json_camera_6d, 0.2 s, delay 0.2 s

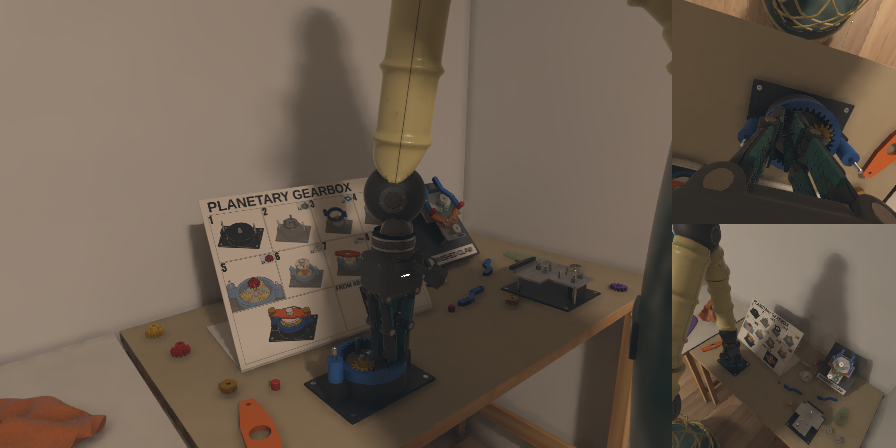R 82 180 723, 0 97 26, -82 15 -56, 11. Base. Camera 431, -3 -97 -26
{"arm": {"position": [0.082, 0.180, 0.723], "rotation": [0.576, 0.214, -0.788, -0.817, 0.149, -0.557], "gripper": 0.011}, "base": [0.000, 0.000, 0.000]}

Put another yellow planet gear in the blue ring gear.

{"arm": {"position": [0.082, 0.181, 0.723], "rotation": [0.577, 0.216, -0.788, -0.817, 0.150, -0.557], "gripper": 0.026}, "base": [0.000, 0.000, 0.000]}
